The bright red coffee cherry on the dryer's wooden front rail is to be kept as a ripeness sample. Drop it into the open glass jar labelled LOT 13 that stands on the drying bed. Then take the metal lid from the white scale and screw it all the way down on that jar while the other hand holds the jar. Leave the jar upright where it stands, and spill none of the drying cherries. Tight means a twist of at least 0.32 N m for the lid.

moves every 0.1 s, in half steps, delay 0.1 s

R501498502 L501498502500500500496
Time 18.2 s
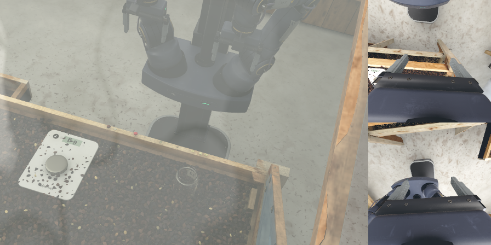C550 R496712509500600500404500527110e481679581 L564712485500600500596500473110e618678536

R493504495498498501500 L495504498500494500500
R481512480494494501496 L484510495500484500488
R465526462487488502500 L467520488500470500500
R450536442481482503494 L450528481498456501489
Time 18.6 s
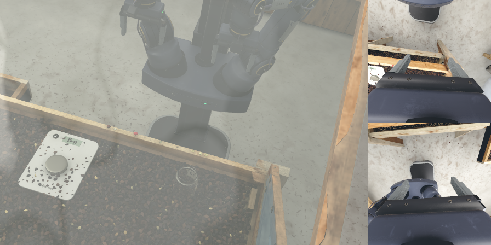C550 R494714506499600497403500524107e481679581 L562713484500600500598500481098e617678535

R438544426478478505500 L435536475498444501500
R432548420475476504497 L426542470498436501489
R429552417474474502500 L423546468499432503500
R428550416471474501497 L420548467499430503489
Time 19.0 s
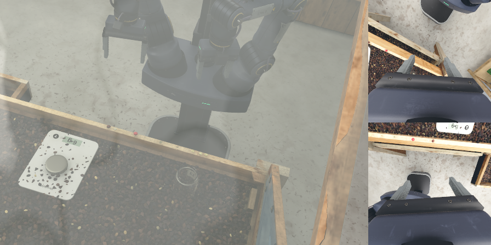C550 R480724490499598481400500507101e481679579 L547722477500600499597500524076e606678531

R430550415471474501500 L420546467497428504500
R430548416473476500497 L421546468497428504490
R430550415472476498500 L422546466500428504500
R432548416471474497497 L422546466500430504489
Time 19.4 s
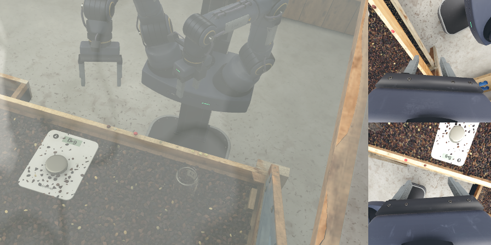C550 R464735472505593463401500488095e480680571 L530732470499600498571502570055e590681525

R431550414472474494500 L419548465500428504500
R431548414472474494497 L418548468502428504489
R431548414474474493500 L422546466503428505500
R434548415473474491500 L423546468503430505493
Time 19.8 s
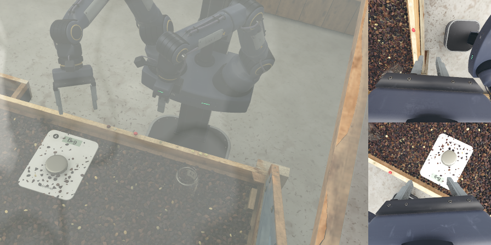C550 R449746453517584448405500469089e473685557 L512743462497600499526502597033e572688519

R439544421475476490500 L431542470502436504500
R447538431478478491497 L443536475502446504497
R458530445482484491500 L457526482501458502500
R475520464488490495500 L471516488501472502500
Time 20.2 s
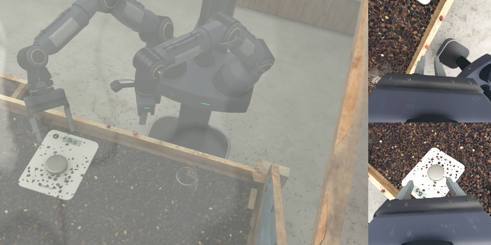C550 R436756437532573440412500453086e460701540 L497752456496600499482500598023e557701512

R487510480492494497500 L487508496501484502500
L498502501
hold
L504498503498500501500
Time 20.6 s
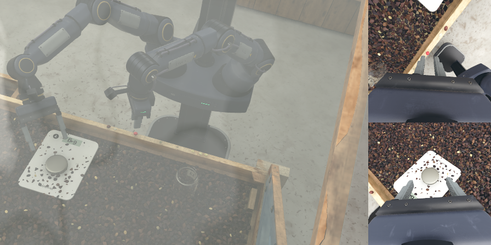C550 R433758433536569438413500450086e455709535 L494754455495600499472500596023e553706509

hold
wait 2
R502498504
hold
R505496504 L506498504
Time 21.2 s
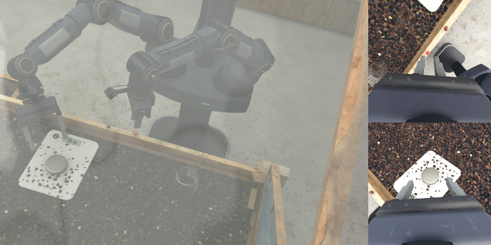C550 R433758433536569438413500450086e455709535 L494753455495600498472500596023e553706510

hold
hold
hold
L502514499
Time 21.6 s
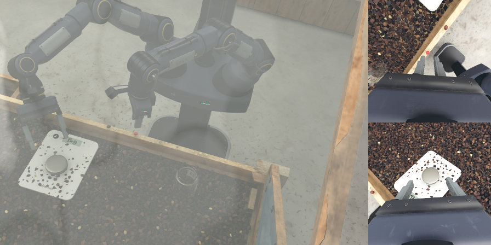C550 R433758433536569438413500450086e455709535 L495753455495600498472500596023e554705510

L503530496
L504540495500498500500
L505542497
L505536497
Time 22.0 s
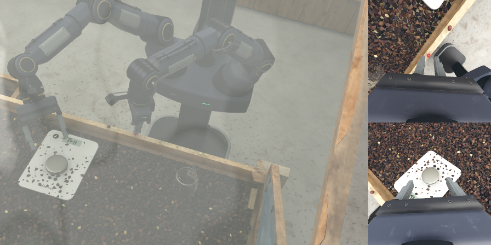C550 R433758433536569438413500450086e455709535 L495760454495600498471500596023e554706510

L506530499
L504516500
L503504501
hold
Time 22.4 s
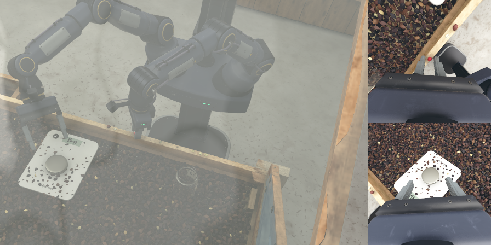C550 R433758433536569438413500450086e455709535 L495766453495600498471500596023e554705510

L504498503500500500487
hold
hold
hold
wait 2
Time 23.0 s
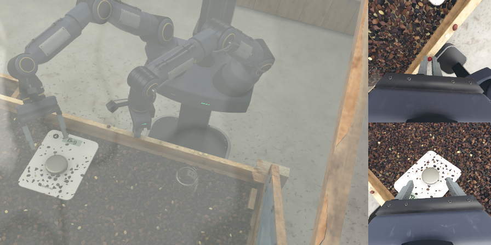C550 R433758433536569438413500450086e455709535 L495766453495600498471500596011e554705510

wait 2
R508506489500498500497 L504482498499500503500
R515516477500496500495 L510464493498498505500
R523524466500496500500 L530458471495496516500
R524526463500496500500 L551462450491492527500
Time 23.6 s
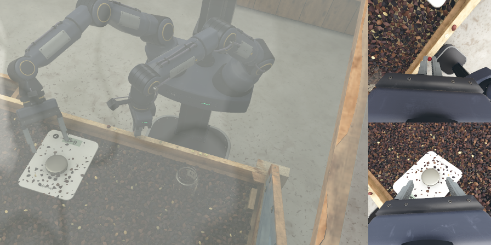C550 R434760431537570438414500449081e455711533 L496762452493600498470500596010e555704510

R522528469 L567458432489490535500
R518530477 L572458425486490539500
R512524487498500501500 L574462424484490539500
R508520494498500501470 L574466424484490539500
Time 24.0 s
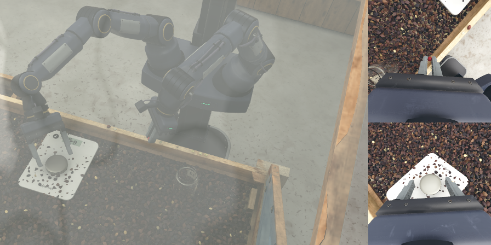C550 R438767424538570439415500447081e456717527 L508754439471595489464500593010e572694509

R504510498 L575474423483490538500
L574484424482490536500
L568494431483490533500
L561500440484490531500
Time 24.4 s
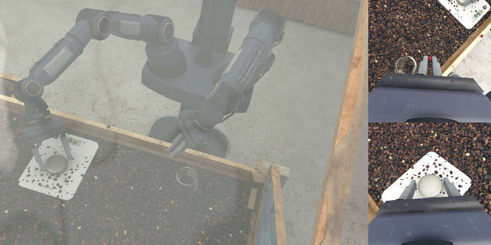C550 R439770423538569439415500447064e456718526 L523748422447581475458500591010e590690506

L546502454488492524500
R501494502 L528500472492496515500
R501470502 L513500486
R502444504
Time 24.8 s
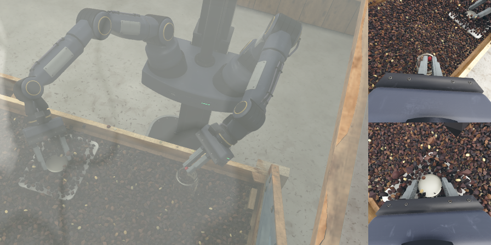C550 R439769423538569439415500447063e456718526 L533749411435568465453500588010e601691502

R502432504 L502498504
R502444504
R503466501
R503482501
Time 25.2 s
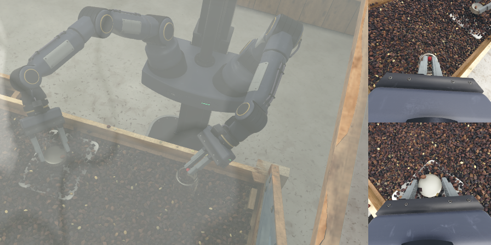C550 R439757423538569439415500447063e457716526 L534749411435567465453500588010e601691502

hold
hold
hold
hold
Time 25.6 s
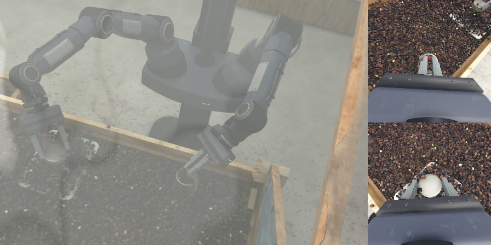C550 R439755423538569439415500447063e458716526 L534749411435567465453500588010e601691502

L501498502
L499498503
hold
hold
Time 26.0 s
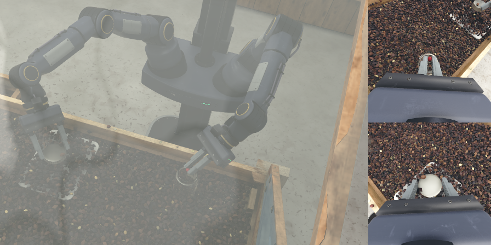C550 R439755423538569439415500447063e458716526 L533749411435567465453500588010e601691502

hold
hold
hold
hold
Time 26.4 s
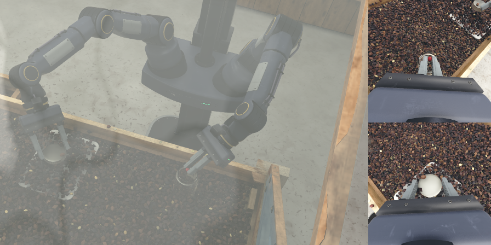C550 R439755423538569439415500447063e458716526 L533749411435567465453500588010e601691502

hold
hold
L501498502498500501530
hold
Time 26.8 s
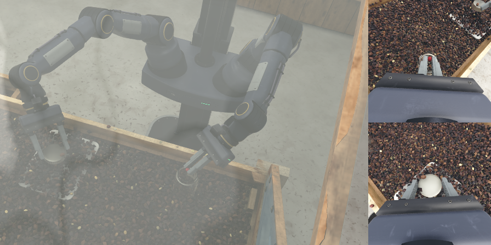C550 R439755423538569439415500447063e458716526 L533749411435567465453500588010e601691502

L503500501
hold
hold
hold
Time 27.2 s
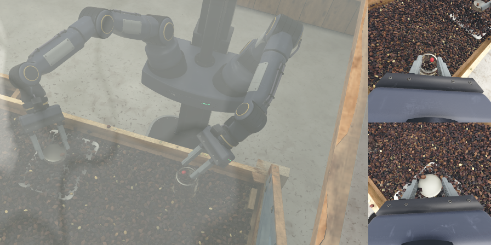C550 R439755423538569439415500447063e458716526 L533749411435567464453500588040e601691502

hold
hold
hold
hold
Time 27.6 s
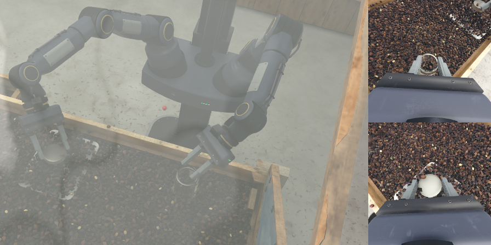C550 R439755423538569439415500447063e458716526 L533749411435567464453500588040e601691502

hold
hold
hold
hold
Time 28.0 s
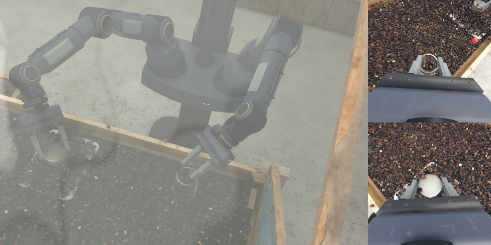C550 R439755423538569439415500447063e458716526 L533749411435567464453500588040e601691502

hold
hold
hold
hold
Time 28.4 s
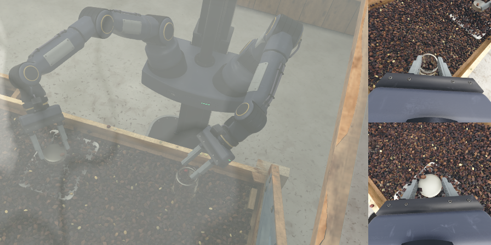C550 R439755423538569439415500447063e458716526 L533749411435567464453500588040e601691502

hold
hold
hold
hold
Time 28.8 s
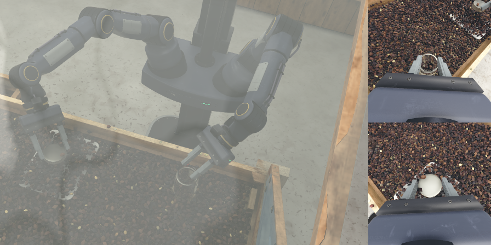C550 R439755423538569439415500447063e458716526 L533749411435567464453500588040e601691502

hold
hold
hold
hold
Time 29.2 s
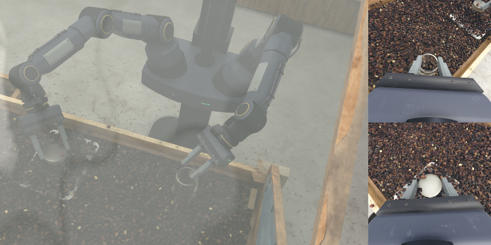C550 R439755423538569439415500447063e458716526 L533749411435567464453500588040e601691502

hold
hold
hold
hold
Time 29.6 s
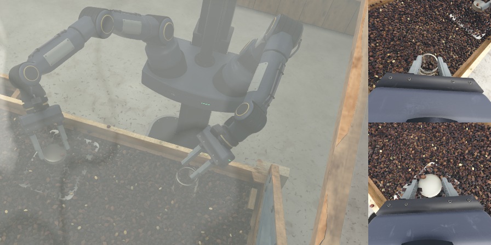C550 R439755423538569439415500447063e458716526 L533749411435567464453500588040e601691502

hold
hold
hold
hold
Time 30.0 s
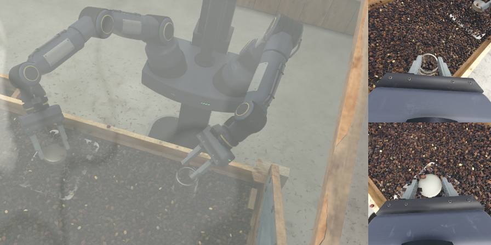C550 R439755423538569439415500447063e458716526 L533749411435567464453500588040e601691502

hold
hold
hold
hold
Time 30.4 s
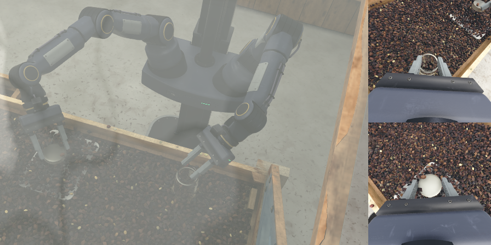C550 R439755423538569439415500447063e458716526 L533749411435567464453500588040e601691502

hold
hold
hold
hold
